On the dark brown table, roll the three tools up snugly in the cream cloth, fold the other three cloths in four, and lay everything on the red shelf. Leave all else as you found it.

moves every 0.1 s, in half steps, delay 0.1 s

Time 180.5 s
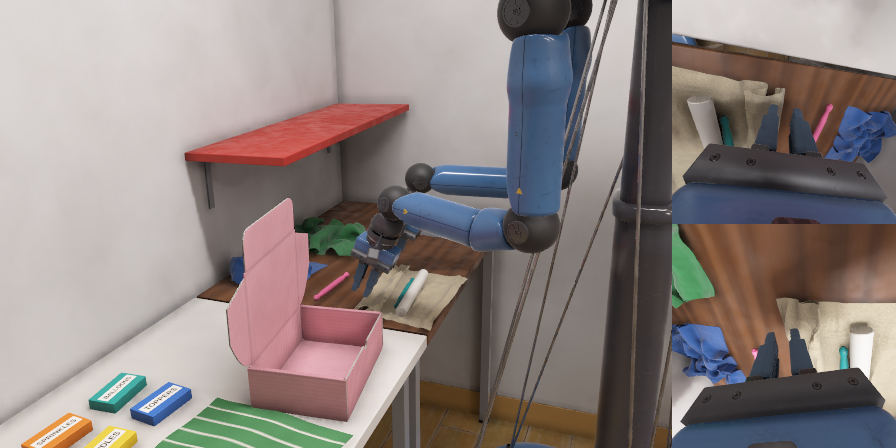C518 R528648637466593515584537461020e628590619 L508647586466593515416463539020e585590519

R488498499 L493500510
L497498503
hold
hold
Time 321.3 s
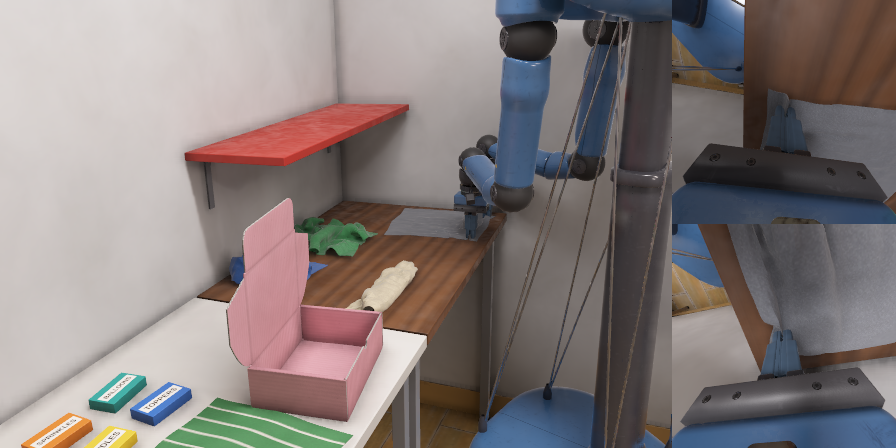C518 R617658748501600503409500542002e673603690 L595658700500600500409500542002e603602620

R499478499e503472497 L500474503e500472500
R499462499e501462499 L501460501e500460500
R501450499e501458499 L501450499e500458500
R501448499e500458500 L500448497e500458500
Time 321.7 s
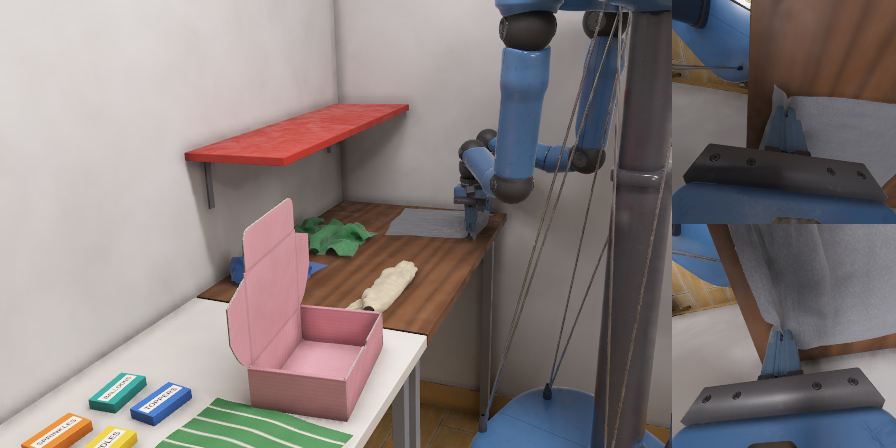C518 R617650748501600503409500542002e673596689 L595650700500600500409500542002e603595620

R500456500e500460500 L500456500e500460500
R499460501e500460500 L500462500e500460500
R499462501e500460500 L500462500e500460500
R500460500e501460499 L500460500e500460500
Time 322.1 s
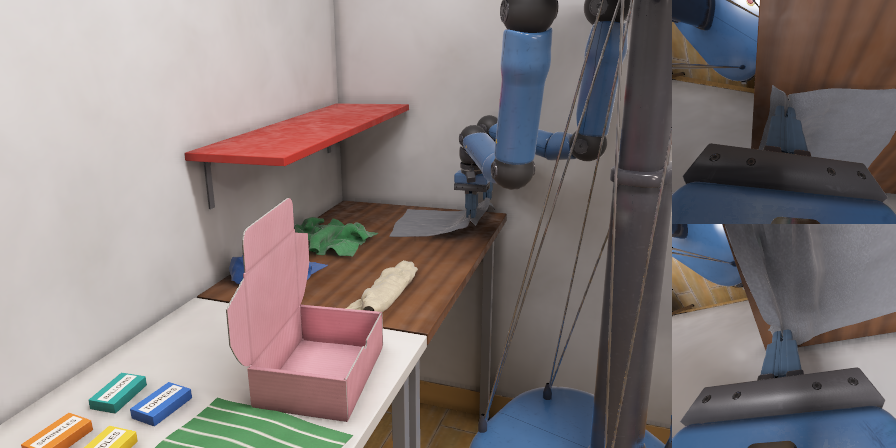C518 R617642748501600503409500542002e673589690 L595641700500600500409500542002e603588621

R501460499e501460499 L500460500e500460500
R501460499e501460499 L500460500e500460500
R500462500e500460500 L500462500e500460500
R500468500e500460500 L500468500e500460500
